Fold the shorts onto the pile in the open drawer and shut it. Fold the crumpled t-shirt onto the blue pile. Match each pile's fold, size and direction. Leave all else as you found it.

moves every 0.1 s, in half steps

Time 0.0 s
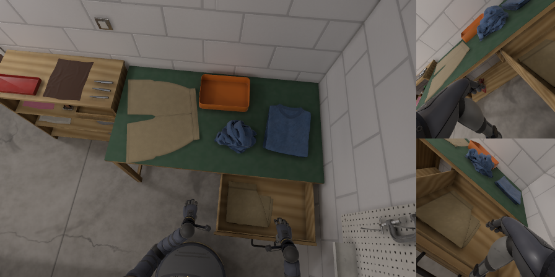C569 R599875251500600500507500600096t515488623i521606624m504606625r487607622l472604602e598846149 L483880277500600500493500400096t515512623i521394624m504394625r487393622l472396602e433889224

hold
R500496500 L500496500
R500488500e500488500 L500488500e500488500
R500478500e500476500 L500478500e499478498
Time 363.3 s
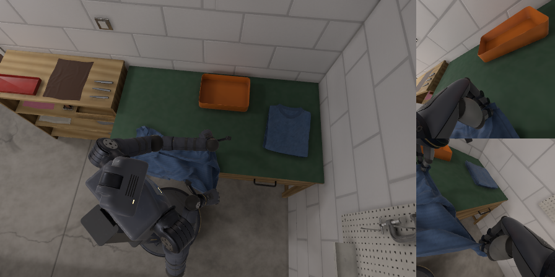C569 R507851296500600500591500541000t515541624i522550626m503547626r488547622l473549610e466827210 L505866385500600500531500405000t516468623i521455624m503455625r487453621l472451609e432818362

hold
hold
hold
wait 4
R510494505502498499500 L499490503503504501500
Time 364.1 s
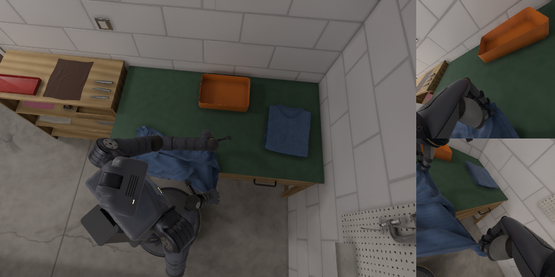C569 R507851296500600500591500541000t515541624i522550626m503547626r488547622l473549610e466827210 L505865385500600500531500405000t516468623i521455624m503455625r487453621l472451609e432818362

R521488511502496496500 L497480507505506501500
R531482516503494493500 L496470512507508500500
R539478523503492493500 L493462516508512502500e486492527
R549470527505488492500 L492454519510516501500e485488533
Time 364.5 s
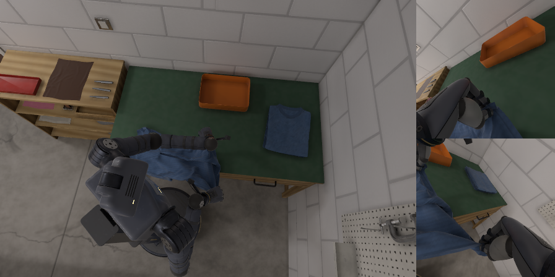C569 R514848299504600502589496546000t515541624i522550626m503547626r488547622l473549610e471829214 L504859387500600505525505403000t516468623i521455624m503455625r487453621l472451609e430817366

R555466530507486491500 L494448520513518502500e483488534
R556464532508488490500 L492442519513518502500e483486534
R556460532508488490500 L491442520513518502500
R554458531507486489500 L491440520514518501500
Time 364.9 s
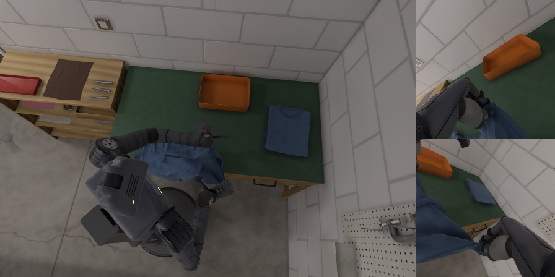C569 R525841306509599507584489553000t515541624i522549625m503547626r488547622l473549610e484830219 L503848391500599513513513402000t515468623i521455624m503455625r487453621l472451609e426814373

R551456530507486489500 L491438520514520501500
R550454528507486489500 L491436520514520501500
R547452528508486490500 L490434518515520502500
R543448525509484488500 L489432516515522502500e483470541
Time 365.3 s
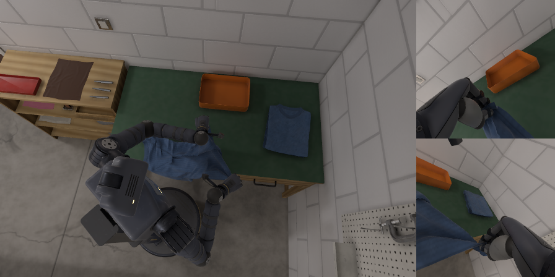C569 R538830314517598515576478561000t515541624i522549625m503548626r488547622l473549610e496829224 L500832397503597526496526404000t515468623i521455624m503455624r487453621l472451609e422810380

R536446525509484488500 L489430516514522501500
R530444522510486489500 L488428514513518499500
R524442521513488490500e539486507 L489428513515516498500
R520440518514490489500e536486506 L489428513516516495500
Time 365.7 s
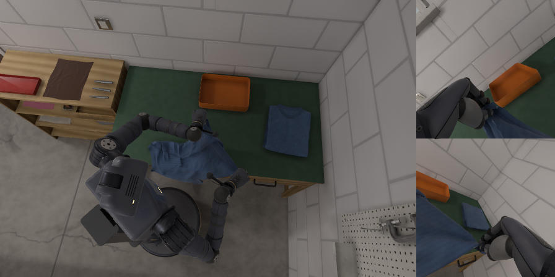C569 R544819319522595523567468567000t515542624i522549625m503548626r488547622l473549610e506826226 L498818400507594534483535408000t515468623i521455624m503455624r487453621l472451609e418803388

R519440519514490489500 L488428512515514493500
R519438519515490491500 L488426512515514491500
R518436517515490491500 L488426512515514491500e480466528
R518436517515490491500 L487428513514512492500
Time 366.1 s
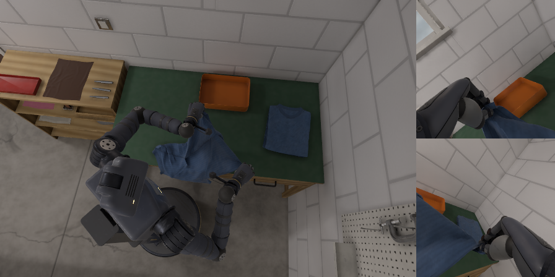C569 R549805323527590535559456567000t515542624i522549625m503548626r488547622l473549610e513824229 L496802403516588544476547415000t516468623i521455624m503455625r487453621l472451609e413797394

R518434517514492492500 L488428512515512493500
R516432516514492492500 L488428512515512493500
R516432516514490489500 L488428512514512492500
R514430515514490489500 L487428510514514492500e476466522
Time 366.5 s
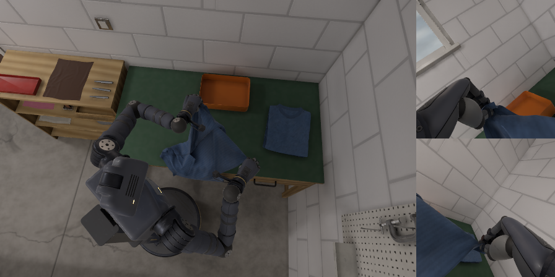C569 R552790328530583546551445566000t515542624i522549625m503548626r488547622l473549610e521820234 L494786406526582551471557423000t515468623i521455624m503455625r487453621l472451609e409791399

R513428513515492491500 L489426509515514493500e476464522
R513428513515492491500 L489428509515512493500e478468518
R512430512514490492500 L489430509514512492500e477470516
R512430512514490492500 L489430509514512492500e476470514
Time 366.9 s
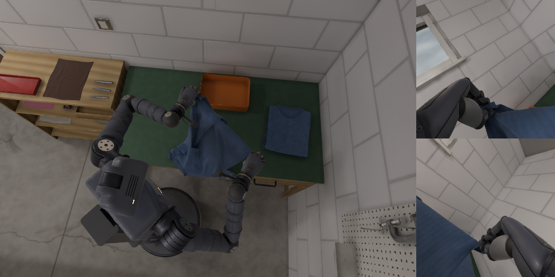C569 R556772332532575558542434562000t515542624i522549625m503548626r488547622l473549610e528815239 L492767408537573557467568434000t516468623i521455624m503455625r487453621l472451609e404784403

R511428510514492492500 L489430509514512492500e477470512
R508426509513492490500 L488430507513512494500e477470512
R508428509513492490500 L488432507513512494500e478472511
R507428508514492492500 L490432506514512492500e477474509
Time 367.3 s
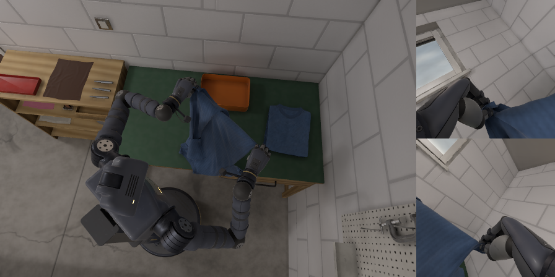C569 R558756335533566567533425557000t515542624i522549625m503548626r488547622l473549610e535809244 L490752410546565560465576445000t516468623i521455624m503455624r487453621l472451609e399777406

R509426507514492492500 L490432506512510493500e480474510
R508424505514492492500 L490432506512510493500e479472508
R505426504512492493500 L490432506513512494500
R504426502511494491500 L490434506513512494500
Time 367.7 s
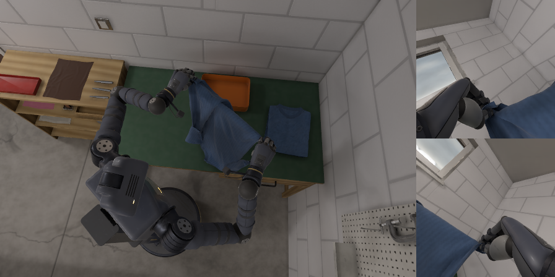C569 R559739337532557576525418551000t515542624i522549625m503548626r488547622l473549610e541802249 L488736411554557562465582455000t516468623i521455624m503455625r487453621l472451609e395771408

R503428501511494491500 L489438504512510493500
R503436501510494494500 L490444503510508494500t505459478
R503444501509494495500 L492450502509508495500
R503458501507496496500 L495462503507506496500
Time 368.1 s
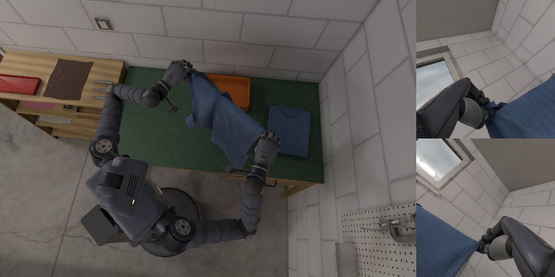C569 R559724337531550581518413546000t515542624i522550625m503548626r488547622l473549610e545794254 L487724411561549562466587464000t516468623i521455624m503455625r487453621l472451609e392767408

R502472499505498497500 L495474503505504497500
R500486500 L497488502
hold
hold
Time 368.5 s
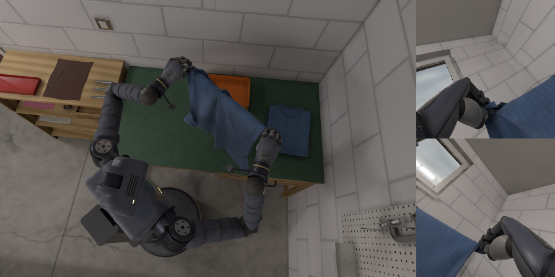C569 R559720337530547583516412544000t515542624i522550625m503548626r488547622l473549610e546792255 L486720411563547562466588467000t516468623i521455624m503455625r487453621l472451609e391766408

hold
hold
R501502497
hold
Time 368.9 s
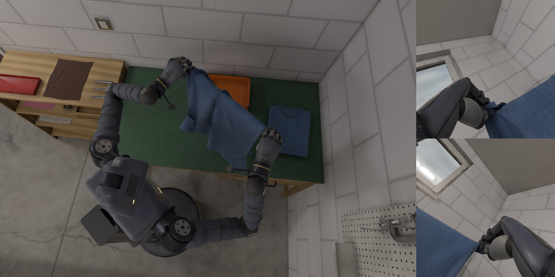C569 R559720337530547583516412544000t515542624i522550626m503548626r488547622l473549610e546792255 L486720411563547562466588467000t516468623i521455624m503455625r487453621l472451609e391766408

hold
hold
hold
hold
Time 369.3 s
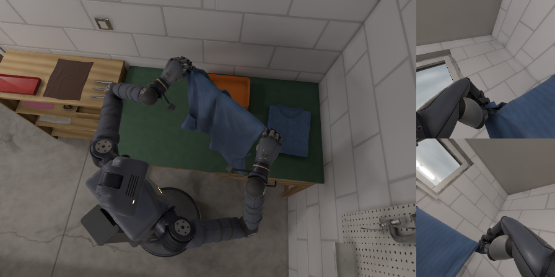C569 R559720337530547583516412544000t515542624i522550626m503548626r488547622l473549610e546792255 L486720411563547562466588467000t516468623i521455624m503455625r487453621l472451609e391766408

hold
hold
hold
hold
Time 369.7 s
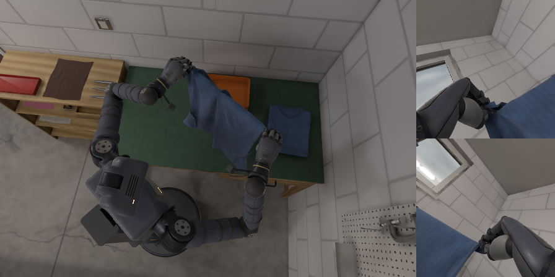C569 R559720337530547583516412544000t515543624i522550626m503548626r488547622l473549610e546792255 L486720411563547562466588467000t516468623i521455624m503455625r487453621l472451609e391766408

hold
hold
hold
hold
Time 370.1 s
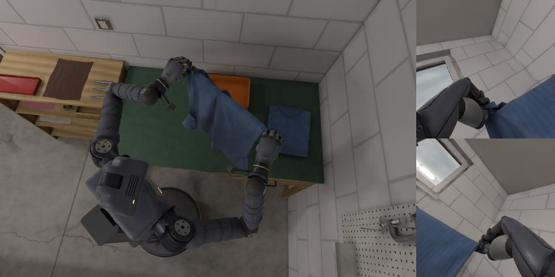C569 R559720337530547583516412544000t515543624i522550626m503548626r488547622l473549610e546792255 L486720411563547562466588467000t516468623i521455624m503455625r487453621l472451609e391766408

hold
hold
hold
hold
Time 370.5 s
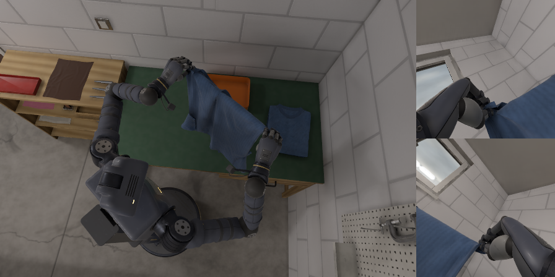C569 R559720337530547583516412544000t515543624i522550626m503548626r488547622l473549610e546792255 L486720411563547562466588467000t516468623i521455624m503455625r487453621l472451609e391766408

hold
hold
hold
hold
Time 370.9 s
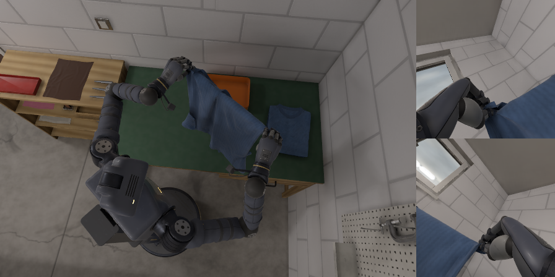C569 R559720337530547583516412544000t515543624i522550626m503548626r488547622l473549610e546792255 L486720411563547562466588467000t516468623i521455624m503455625r487453621l472451609e391766408

hold
hold
hold
hold
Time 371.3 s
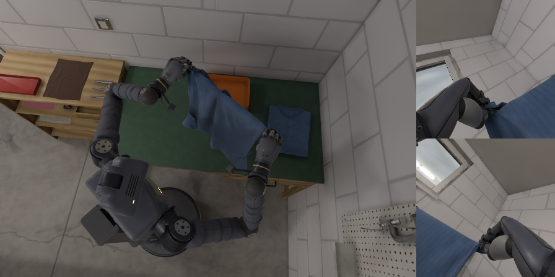C569 R559720337530547583516412544000t515543623i522550626m503548626r488547622l473549610e546792255 L486720411563547562466588467000t516468623i521455624m503455625r487453621l472451609e391766408

hold
hold
hold
hold
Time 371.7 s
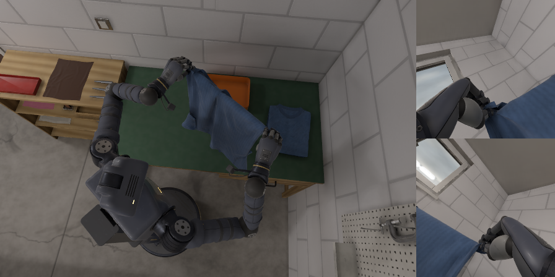C569 R559720337530547583516412544000t515543623i522551626m503548626r488547622l473549610e546792255 L486720411563547562466588467000t516468623i521455624m503455625r487453621l472451609e391766408

hold
hold
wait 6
B499500505
B495500519
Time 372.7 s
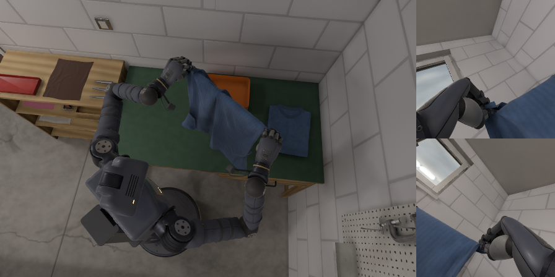C569 R559720337530547583516412544000t515543623i522551626m503548626r488547622l473549610e546792255 L486720411563547562466588467000t516468623i521455624m503455625r487453621l472451609e391766408

R498500501 B491500538
L490500503 B487499553
L486500504500498500500 B485499561
R491498501 B485499561
